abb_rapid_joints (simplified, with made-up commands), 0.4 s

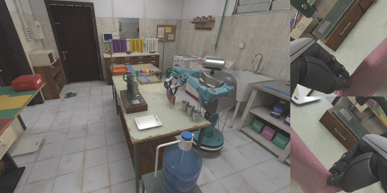R joints 113 30 -77 102 66 -85 58, 601 -82 960, 1 1 -100, 98 21 1, 0, tips 15 35 125, 21 50 125, 4 51 125. L joints 112 30 -76 102 65 -88 62, 602 91 961, 1 0 -100, -99 13 -1, 0, tips 15 -37 125, 22 -51 126, 5 -51 125. Torso joints 148. Base. Camera 1111 1262 1576, -16 -87 -46, -98 18 1
T_ROB_R: MoveAbsJ [112.6,30.2,-76.9,101.6,66.1,-85.0,58.4], v10, fine, tool0;
T_ROB_R: g_MoveTo 0.4;
T_ROB_R: Set_thumb [14.9,34.9,125.2];
T_ROB_R: Set_index [21.2,49.7,125.5];
T_ROB_R: Set_middle [4.0,50.9,125.5];
T_ROB_L: MoveAbsJ [112.3,30.4,-76.3,101.9,65.0,-87.8,61.6], v10, fine, tool0;
T_ROB_L: g_MoveTo 0.0;
T_ROB_L: Set_thumb [15.5,-36.9,125.4];
T_ROB_L: Set_index [22.2,-51.0,125.8];
T_ROB_L: Set_middle [4.6,-51.1,125.2];
Set_torso [148.5];
Set_base [0.0,0.0,0.0];

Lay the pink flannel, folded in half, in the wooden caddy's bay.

T_ROB_R: MoveAbsJ [112.6,30.3,-76.8,101.7,66.1,-84.9,58.4], v20, fine, tool0;
T_ROB_R: g_MoveTo 0.0;
T_ROB_R: Set_thumb [18.2,67.4,111.1];
T_ROB_R: Set_index [19.0,29.0,115.7];
T_ROB_R: Set_middle [4.8,41.2,120.3];
T_ROB_L: MoveAbsJ [112.4,30.3,-76.3,101.8,65.0,-87.9,61.7], v20, fine, tool0;
T_ROB_L: g_MoveTo 0.2;
T_ROB_L: Set_thumb [18.9,-70.4,110.2];
T_ROB_L: Set_index [18.6,-30.8,115.8];
T_ROB_L: Set_middle [4.9,-40.8,119.5];
Set_base [0.0,-7.5,0.1];
